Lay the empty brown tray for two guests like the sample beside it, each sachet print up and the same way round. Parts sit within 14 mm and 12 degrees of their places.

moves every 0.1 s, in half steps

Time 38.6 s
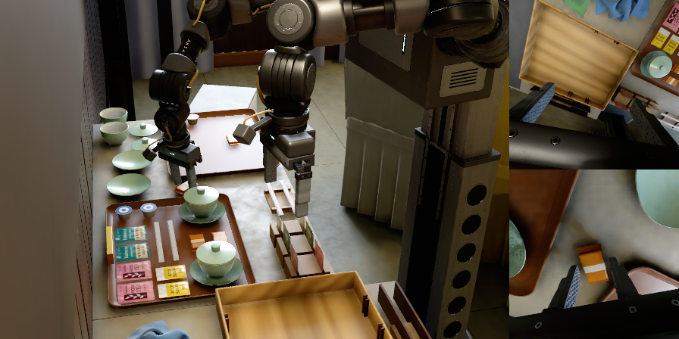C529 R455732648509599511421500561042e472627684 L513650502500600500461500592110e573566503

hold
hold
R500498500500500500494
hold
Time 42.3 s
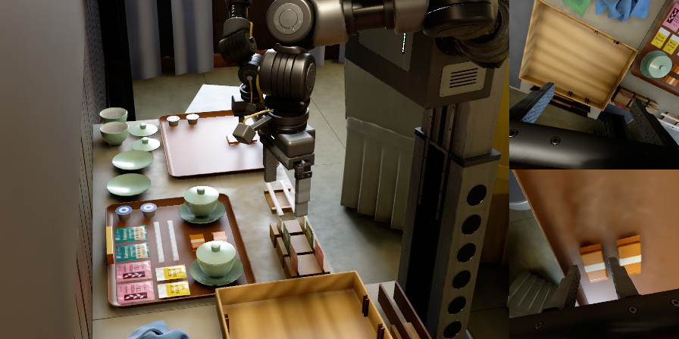C529 R497726716497599513402500480042e489622756 L513650502500600500461500592110e573566503

R519450397498500498482
R523466374496500499500e426502365
R525480363494500499500e433506348
R527488361493500497500e448508343
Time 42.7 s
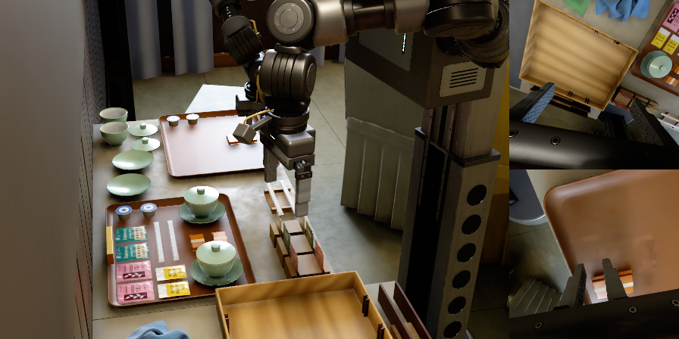C529 R501719696497599510402499480025e475622732 L513650502500600500461500592110e573566503

R527490365493502497500e461492336
R527490365494502499500e473486336
R525492365494500499500e490490349
R527494363493500497500e503500367
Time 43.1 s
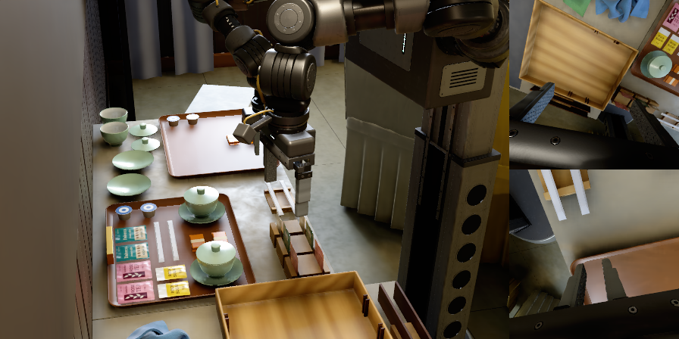C529 R506717667498600506402500481024e469621699 L513650502500600500461500592110e573566503

R527494365491500498500e512502380
R524502379492500500500e517506397
R521514394494500499500
R517532417496500499500
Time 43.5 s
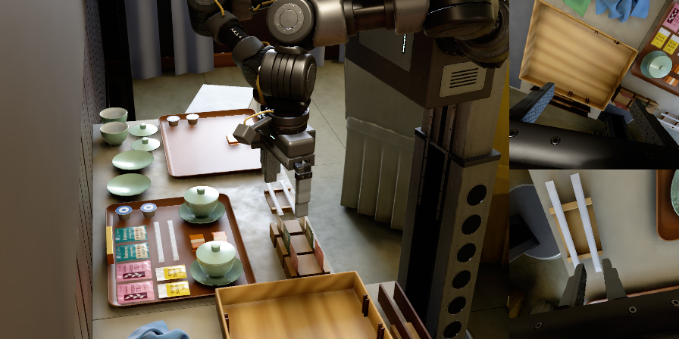C529 R511717638500600501402500481024e472623676 L513650502500600500461500592110e573566503

R512542445
R505532473
hold
hold
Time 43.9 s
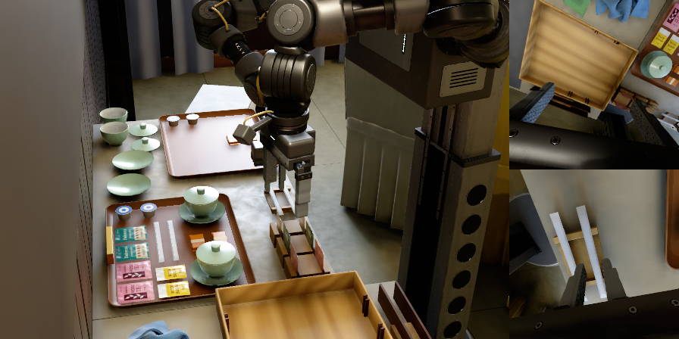C529 R512723630500600500402500480024e475628670 L513650502500600500461500592110e573566503

hold
hold
hold
R500516500
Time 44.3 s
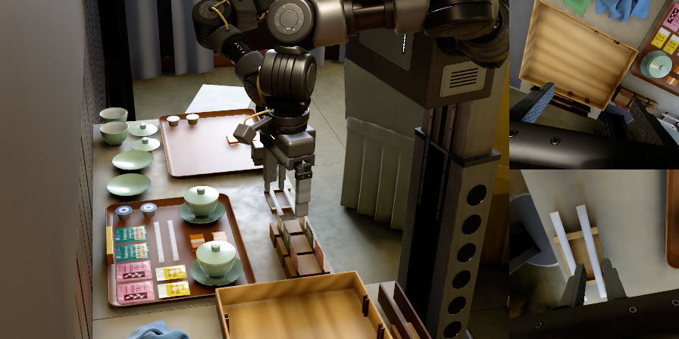C529 R512723631500600500402500480024e475628670 L513650502500600500461500592110e573566503

R500530500500500500497
R500536502
R500530502
R500518500
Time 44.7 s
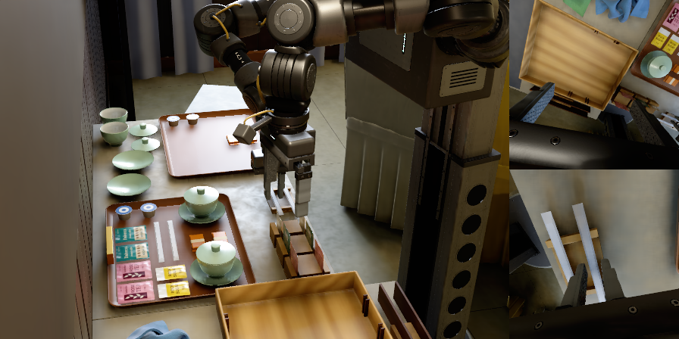C529 R512730631500600500402500480021e476633671 L513650502500600500461500592110e573566503

hold
hold
R500498500500500500497
hold
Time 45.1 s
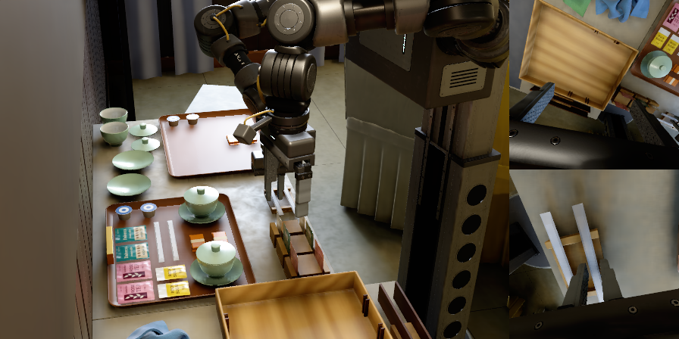C529 R512730631500600500402500480018e477633671 L513650502500600500461500592110e573566503

R500500500500500500497
hold
R500500500500500500497
hold
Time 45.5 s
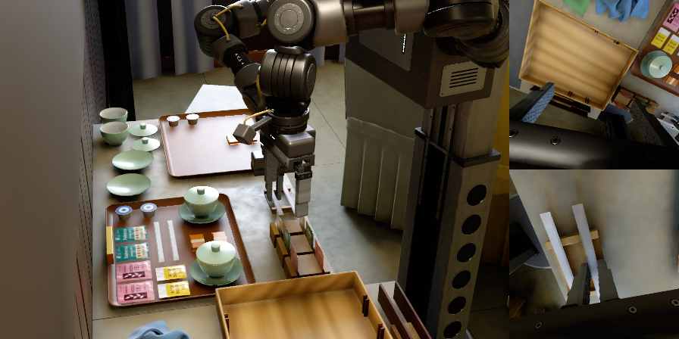C529 R512730631500600500402500480012e477633671 L513650502500600500461500592110e573566503

R500500500500500500497
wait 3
R492472514
R480446534
R460446567e467448573
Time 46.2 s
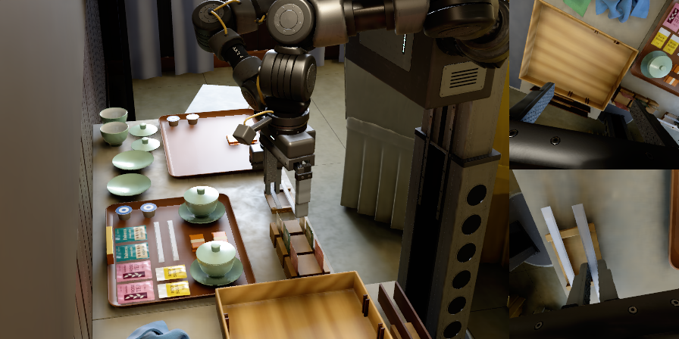C529 R511725633500600500402500480012e474629674 L513650502500600500461500592110e573566503

R443466596e466458612
R432484615e473470639
R428494617e485474647
R430498617e497476649
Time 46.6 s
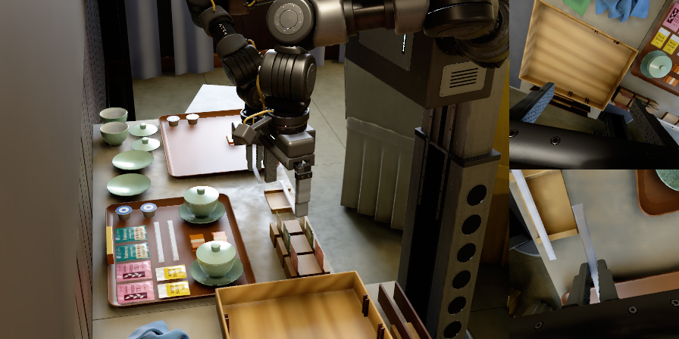C529 R498720655500600500402500480012e469622700 L513650502500600500461500592110e573566503

R430500617e509476647
R432500615
R430500615
R430502617
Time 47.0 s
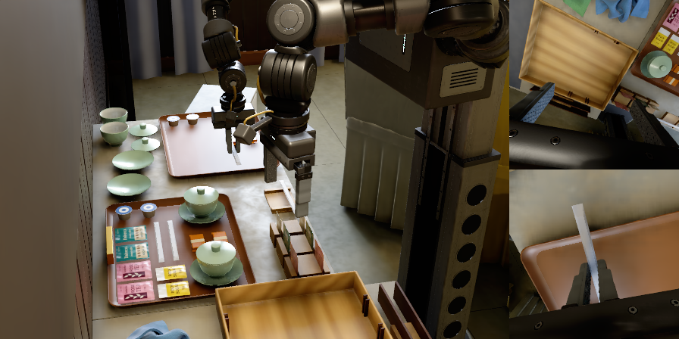C529 R484720679500600500402500480012e474618729 L513650502500600500461500592110e573566503

R428502617
R430502615e544482593
R431504611e541480578
R439512599e533490555
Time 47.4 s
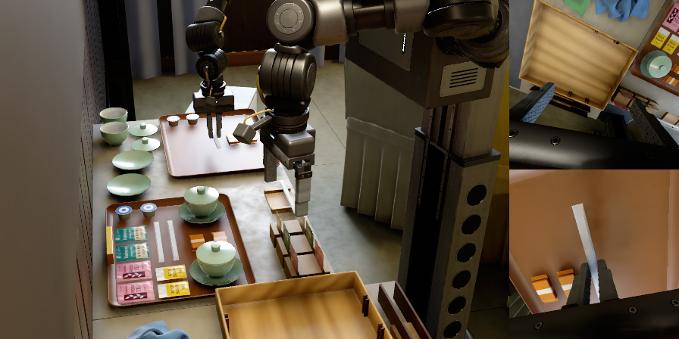C529 R471721700500600500402500481012e483614750 L513650502500600500461500592110e573566503

R447522587
R461538564
R474548544
R488544521
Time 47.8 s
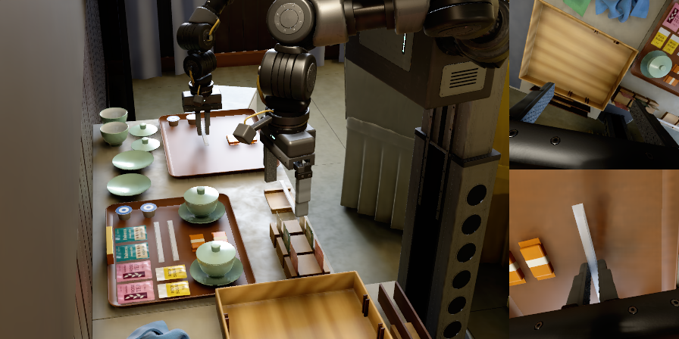C529 R461728718500600500402500480012e487617755 L513650502500600500461500592110e573566503

R497532507500500500508
R500516498
hold
hold
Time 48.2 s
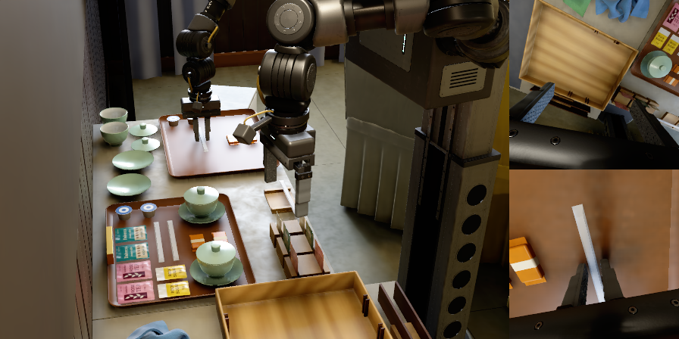C529 R461732718500600500402500480020e486619753 L513650502500600500461500592110e573566503

R500500500
hold
hold
R508472490
R520448476
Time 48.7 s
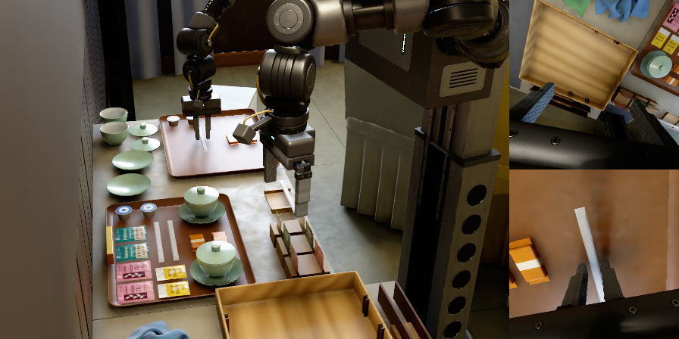C529 R462729717500600500402500480020e486618754 L513650502500600500461500592110e573566503

R539442446
R559456422500500500504e481480475
R569470404
R571482401
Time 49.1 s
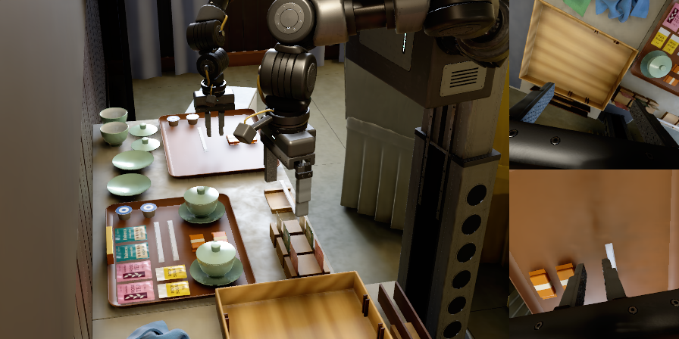C529 R473721701500600500402500481024e484614750 L513650502500600500461500592110e573566503

R575488398
R575490400
R575492400e458514396
R575492398e459510379
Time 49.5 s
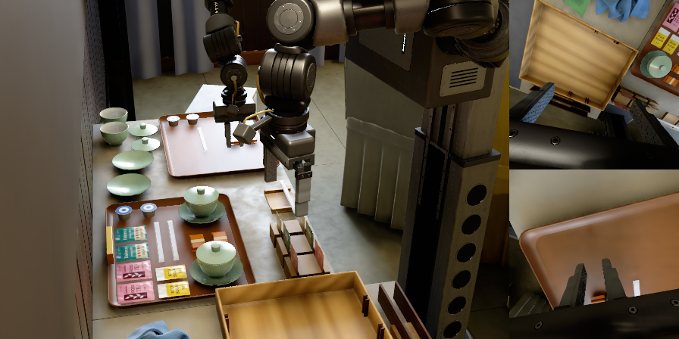C529 R488719680500600500402500480024e475617733 L513650502500600500461500592110e573566503

R574490397500500500500
R575490398
R573490399
R575492400
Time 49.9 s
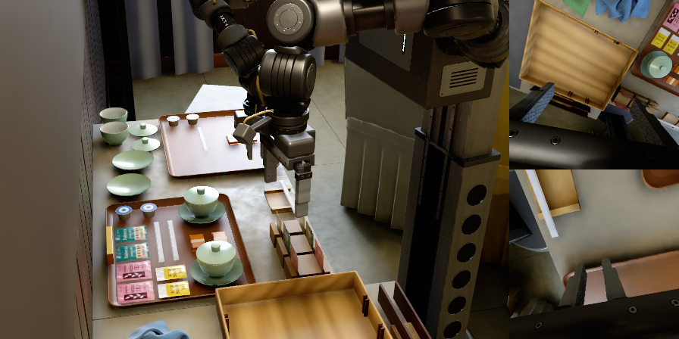C529 R503717659500600500402500480024e469620705 L513650502500600500461500592110e573566503

R573494403e509508352
R571498403
R565504411
R557514424
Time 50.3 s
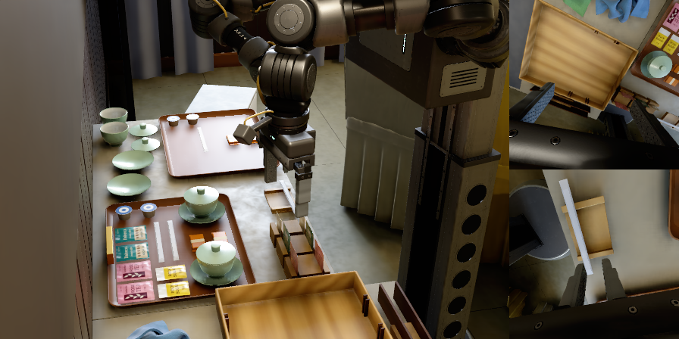C529 R517717639500600500402500480024e472623676 L513650502500600500461500592110e573566503

R540530444
R528540464
R513530483
R505512493
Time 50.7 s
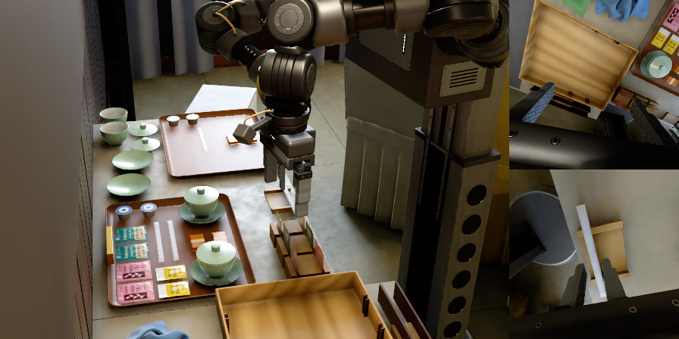C529 R522723633500600500402500481024e477630666 L513650502500600500461500592110e573566503

hold
hold
R500516502
R500530502500500500497
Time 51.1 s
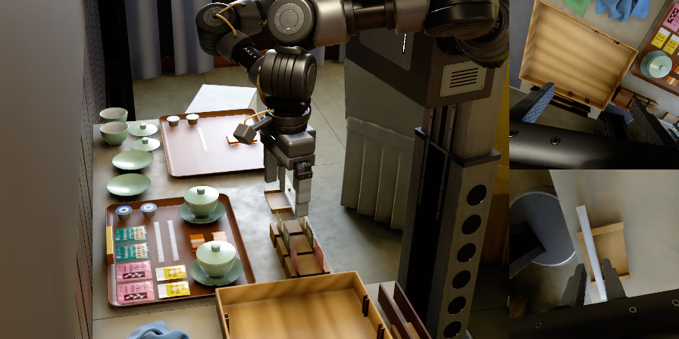C529 R522725632500600500402500480024e478631666 L513650502500600500461500592110e573566503

R500536502
R498530502500500500497
R500518502
hold
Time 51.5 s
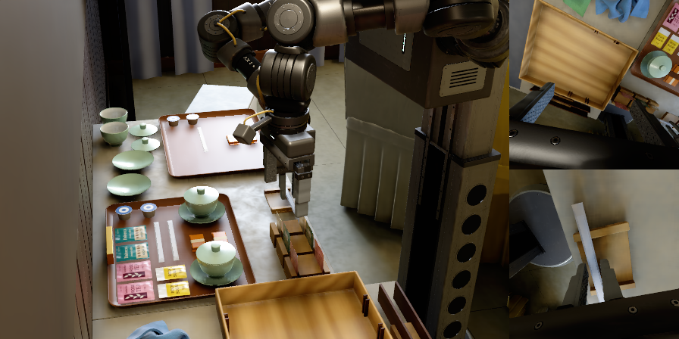C529 R522730633500600500402500480019e479635667 L513650502500600500461500592110e573566503

hold
R500498500500500500497
hold
R500500500500500500497
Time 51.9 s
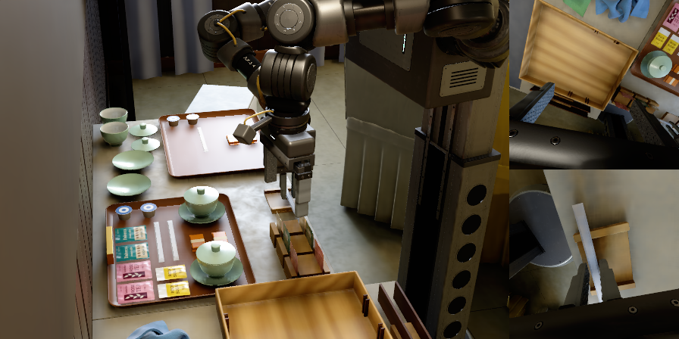C529 R522730633500600500402500480013e479635667 L513650502500600500461500592110e573566503

R500500500
R500500500500500500497
hold
R500500500500500500497
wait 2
R492472514
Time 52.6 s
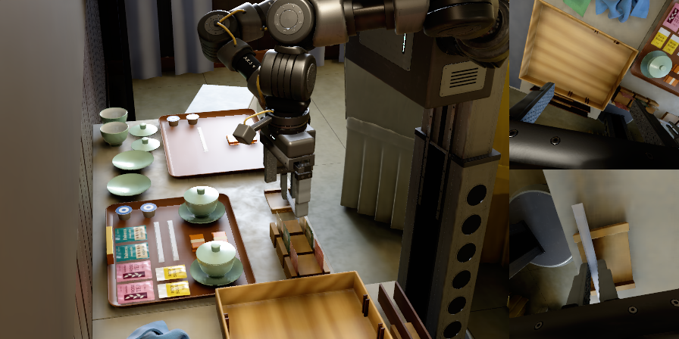C529 R522730633500600500402500480012e479635667 L513650502500600500461500592110e573566503

R480446532e475452527
R458446567e462444568
R441464597e458454612
R430482615e464468645
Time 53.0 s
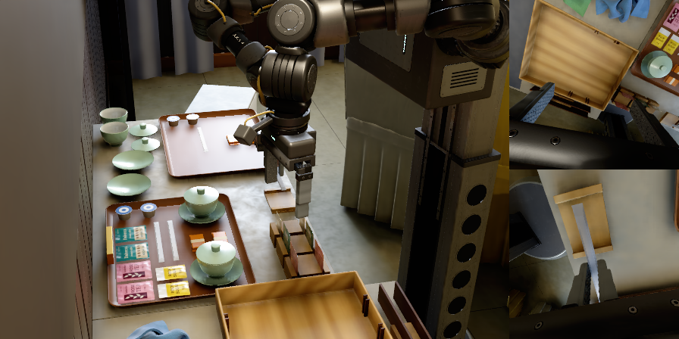C529 R513720648500600500402500480012e472626680 L513650501500600500461500592110e573566503

R428494617
R428500615
R430502613
R430502613
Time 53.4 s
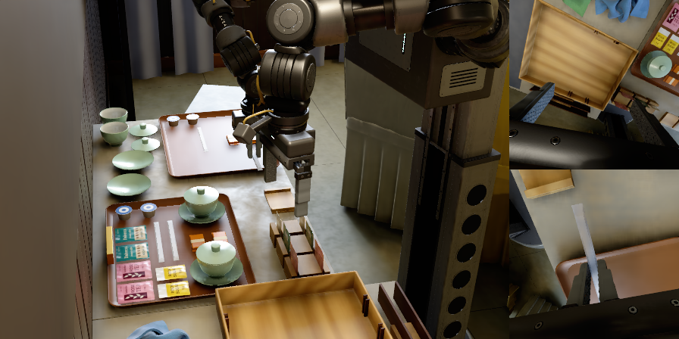C529 R498720672500600500402500480012e471622714 L513650502500600500461500592110e573566503

R430500615e534474650
R428500617e545472640
R428500615e550470623
R428504615
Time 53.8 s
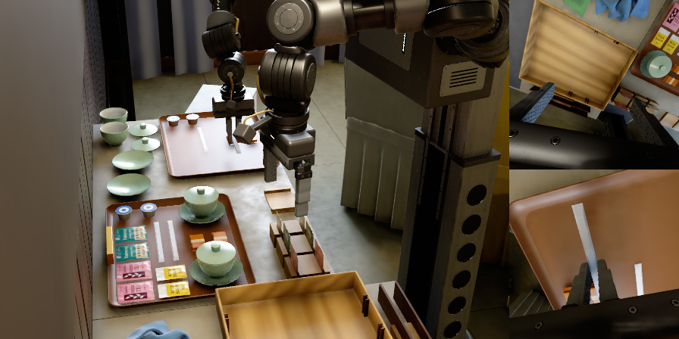C529 R483720696500600500402500481012e480616743 L513650502500600500461500592110e573566503

R429506611
R438512601
R445522588
R461536564
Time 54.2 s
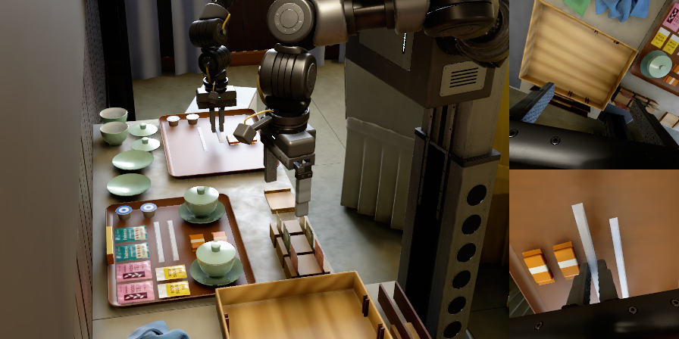C529 R471724716500600500402500480012e489615758 L513650502500600500461500592110e573566503

R474546544
R486544521
R495534505500500502508
R500516500
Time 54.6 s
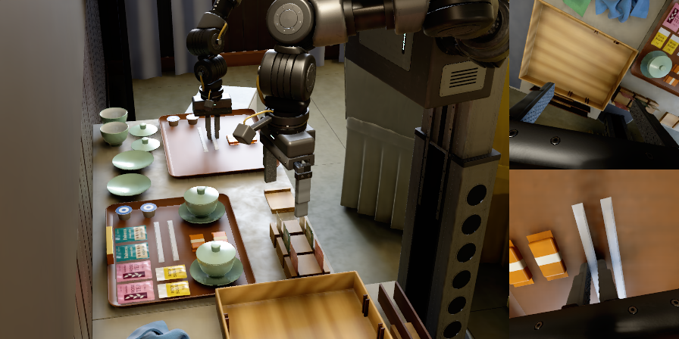C529 R469732720500600500402500480012e490619758 L513650502500600500461500592110e573566503

R502506500
hold
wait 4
R500498498
hold
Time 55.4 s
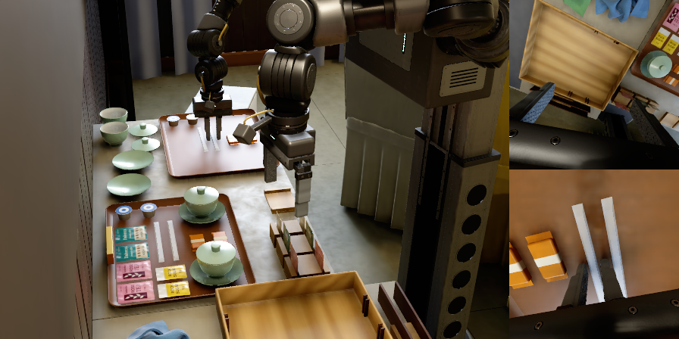C529 R469732720500600500402500480020e490619758 L513650502500600500461500592110e573566503

hold
hold
R504470487
R511444470
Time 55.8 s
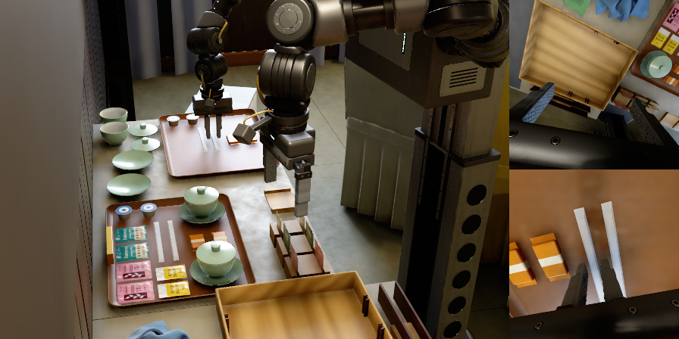C529 R469729718499600500402499480020e490618758 L513650502500600500461500592110e573566503

R524436434498500498500
R537448404498500498504
R541460382496500499500e456494437
R543474380496500499500e449494424
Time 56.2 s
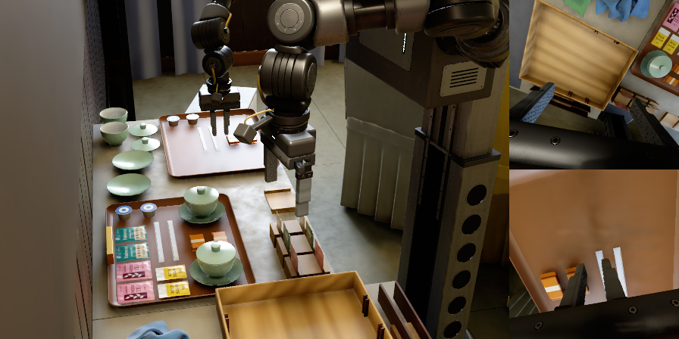C529 R476719698500600498402499481024e485615752 L513650502500600500461500592110e573566503

R544480378493500497500
R546480377
R546480375496500499500
R544480378496500499500
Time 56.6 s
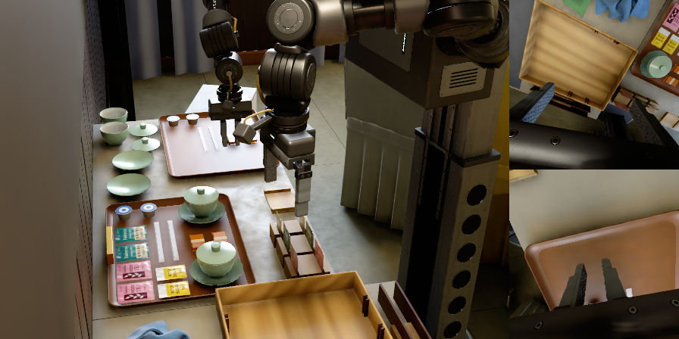C529 R485715673501600494402499481024e475616732 L513650502500600500461500592110e573566503

R546480375494500499500e468500382
R544480378493500497500e477496378
R544480376e482494373
R544480378496500499500e491498378
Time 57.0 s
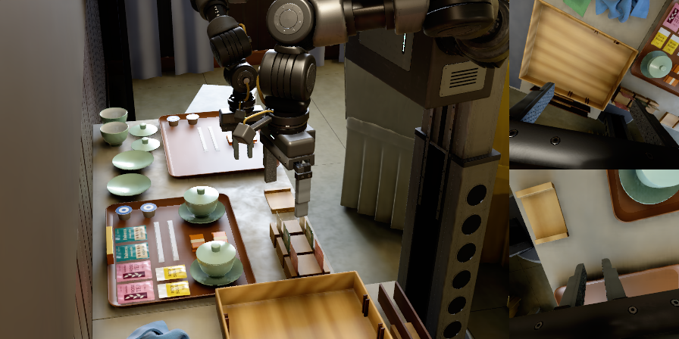C529 R494711647502600491402500481024e469616707 L513650502500600500461500592110e573566503

R546480377494500499500e501498378
R544480378494500499500e510496380
R544480378e516496381
R544480378496500499500e525494383
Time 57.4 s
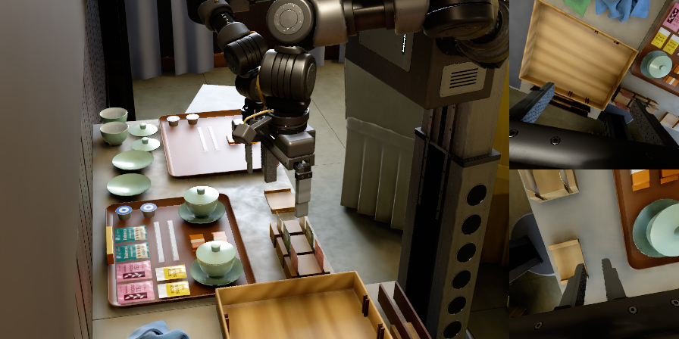C529 R503706622503599488402500481024e470615681 L513650502500600500461500592110e573566503

R544482378494500499500
R544486378492500500500
R541496393494500499500
R534508410
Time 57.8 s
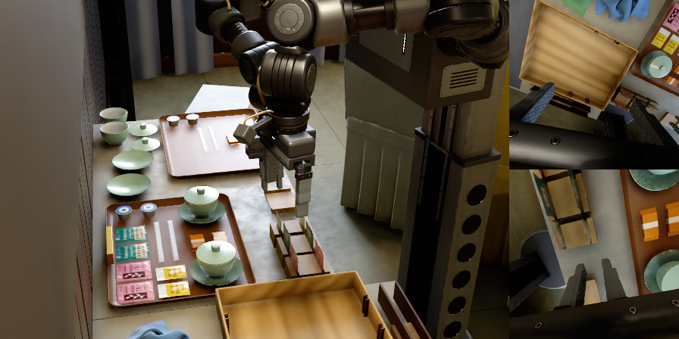C529 R511705598503599484402500481024e477616659 L513650502500600500461500592110e573566503

R524524430
R517536450
R509528474498500500500
hold
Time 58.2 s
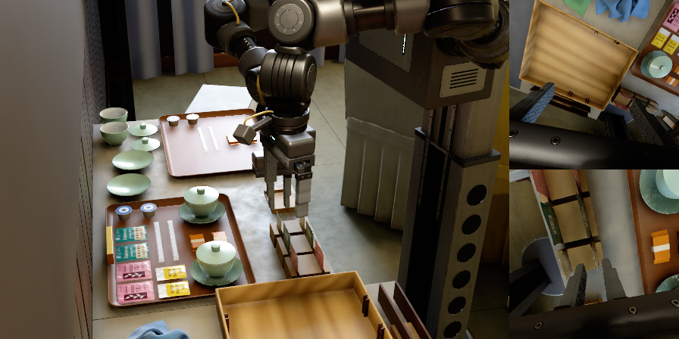C529 R514710589503599483402500481024e483621649 L513650502500600500461500592110e573566503

hold
hold
hold
hold
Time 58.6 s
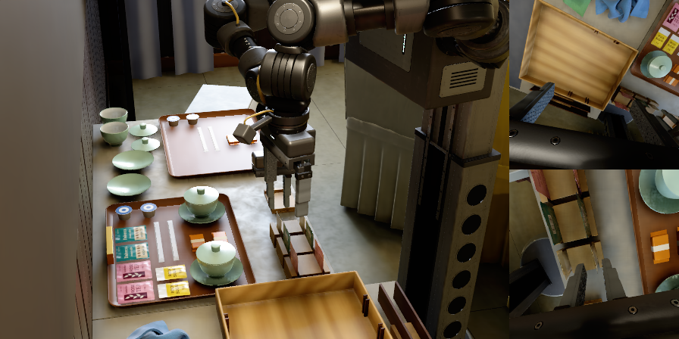C529 R514710589503598483402500481024e483621650 L513650502500600500461500592110e573566503

R500516498e504506497
R501530496500500500492e507514495
R501532496
R502528498
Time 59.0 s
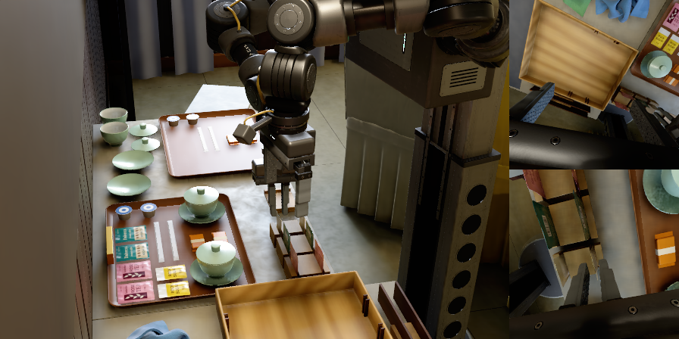C529 R514715588503599483402500481016e484623649 L513650502500600500461500592110e573566503

R502526498
R501522496
R500514498
hold
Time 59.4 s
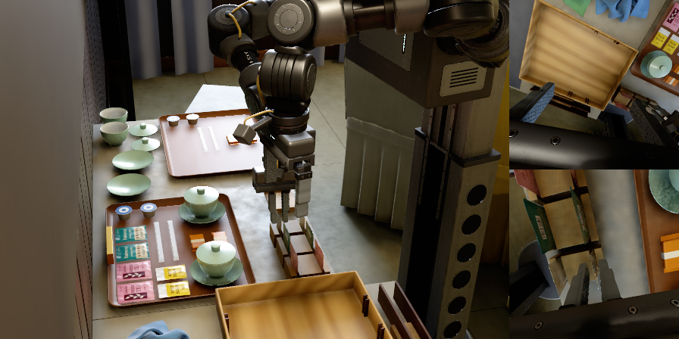C529 R514719588503599483402500481016e485626648 L513650502500600500461500592110e573566503

R500500500
R500498500500500500484
hold
hold
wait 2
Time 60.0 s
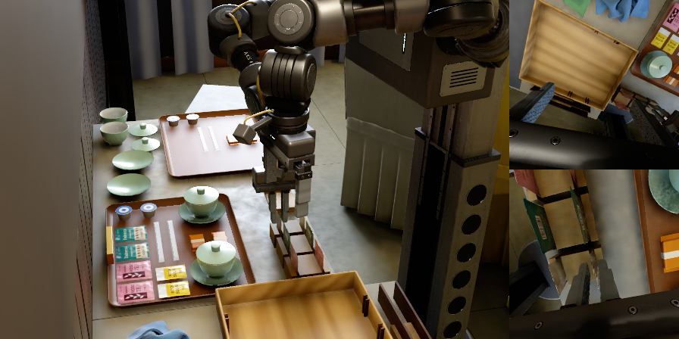C529 R514719588503599483402500481014e485626648 L513650502500600500461500592110e573566503

hold
hold
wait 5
R502500502
hold
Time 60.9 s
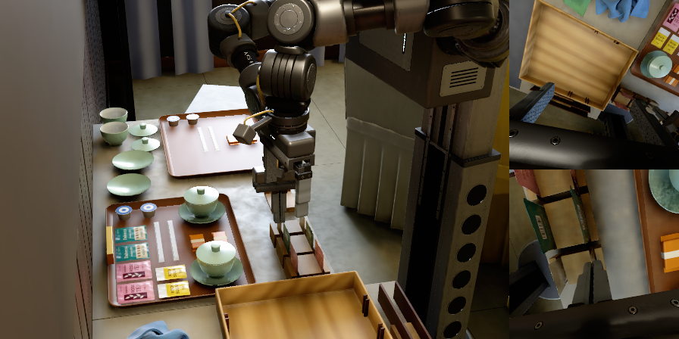C529 R514719588503599483402500481002e485626648 L513650502500600500461500592110e573566503

hold
R500500500
hold
R500496500500500500506
R500478500
R500454502
R496440511
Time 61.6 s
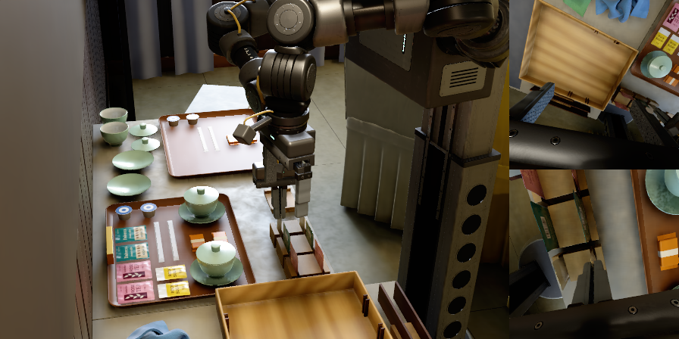C529 R514715588503599483402500481002e485624649 L513650502500600500461500592110e573566503

R491436526
R477448561500500498500e460458556
R463464594501500496500e448464589
R453482617502500491500
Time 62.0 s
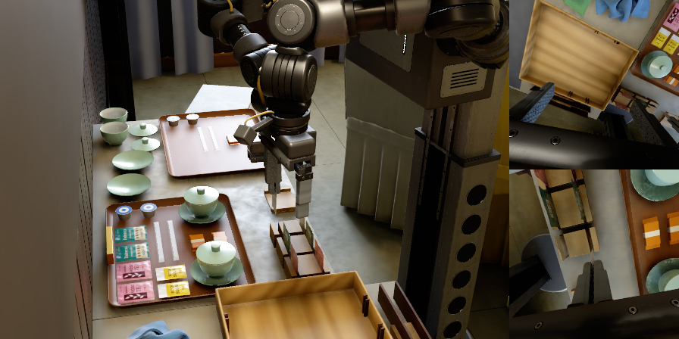C529 R510704599504598483402500481003e477615659 L513650501500600500461500592110e573567503

R452496623502500489500
R454506625502500489500
R455508620502498491500
R453506621503498493500e482496634
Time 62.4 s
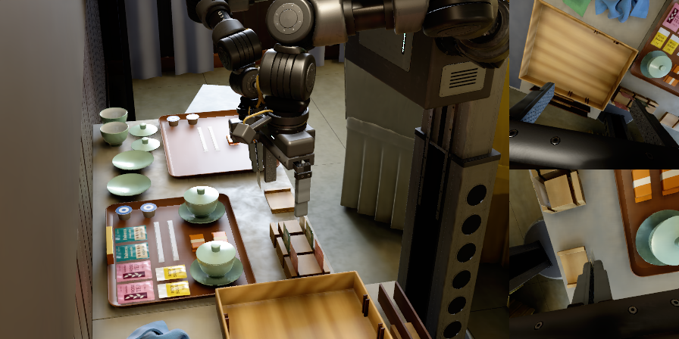C529 R501704624511598484402507480003e469616687 L513650502500600500461500592110e573566503

R452508623503500493500e492490632
R454508623503500493500
R454508623502500491500
R454506623502500491500
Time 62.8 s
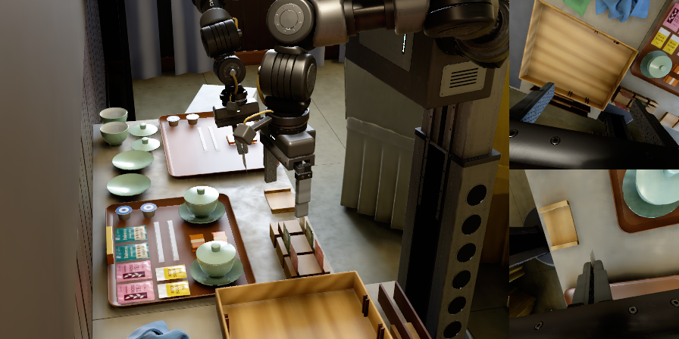C529 R492706649516598485403513480003e470614714 L513650502500600500461500592110e573566503

R452508621503500493500
R453510619502500491500e529486602
R457512616502500491500
R462518603503500493500
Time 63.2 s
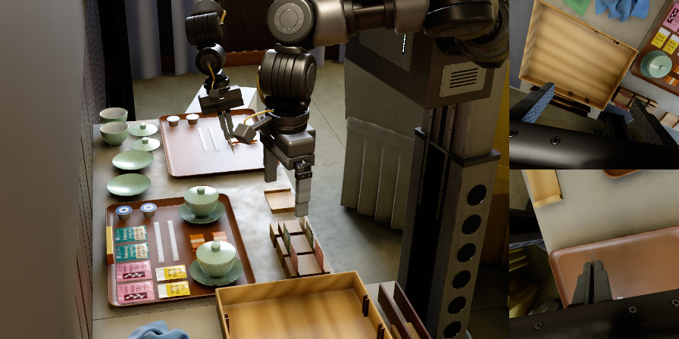C529 R482708674522597486404519480003e476612737 L513650502500600500461500592110e573566503

R470528587501500496500
R479542561
R487548539
R495542517
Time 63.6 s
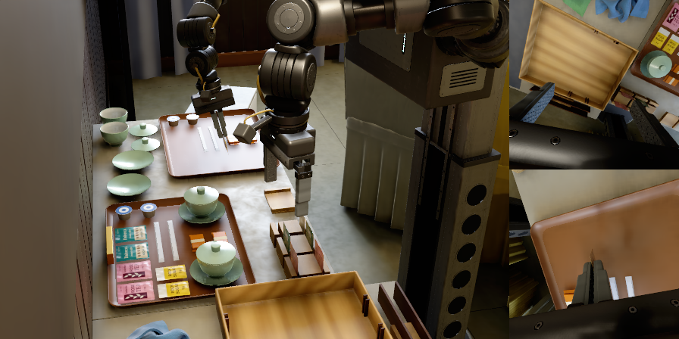C529 R478715688524596487404521480003e480615745 L513650502500600500461500592110e573566503

R499532506500500500525
R500518500
hold
R500500498500500502500
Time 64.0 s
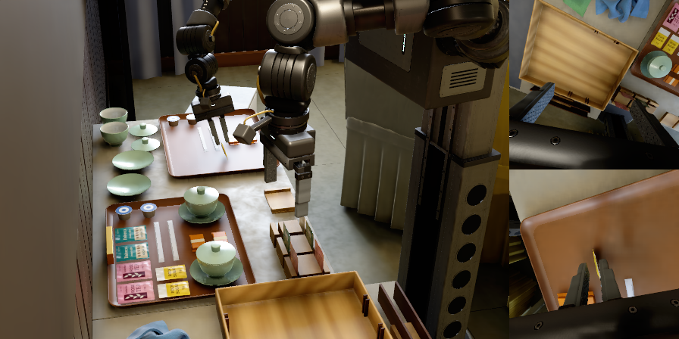C529 R478720689524596487404521480023e481618744 L513650502500600500461500592110e573566503

hold
hold
R498500500
R485508497
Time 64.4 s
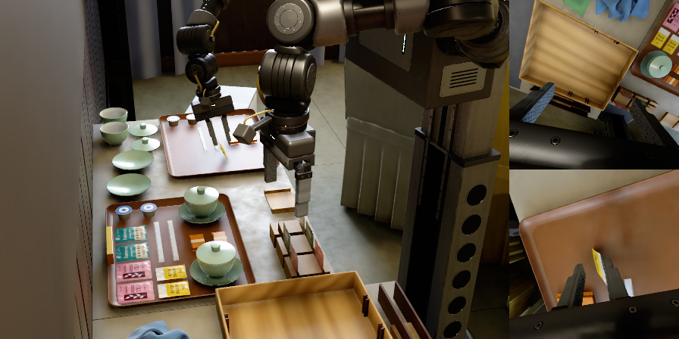C529 R477720689523596487404520480028e480618744 L513650502500600500461500592110e573566503

R471516495
R462524493
R462528493
R464530494
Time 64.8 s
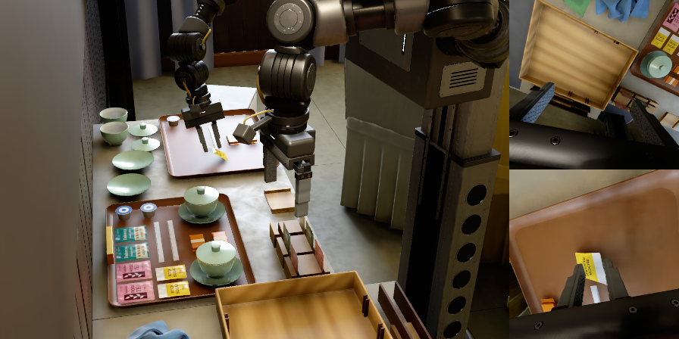C529 R470725687524596487404521480028e478620740 L513650502500600500461500592110e573566503

R471526495
R483516497
R494506499
hold
